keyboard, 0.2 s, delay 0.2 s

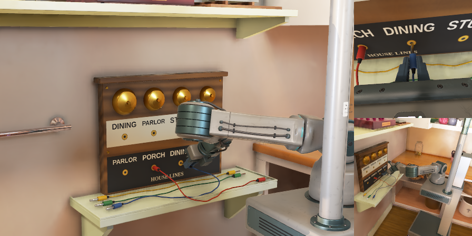R 46 473 1763, -44 62 65, 83 0 56, 13. Base. Camera 551, 0 17 99, 100 0 0

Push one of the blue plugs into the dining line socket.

> a9 w15 x13
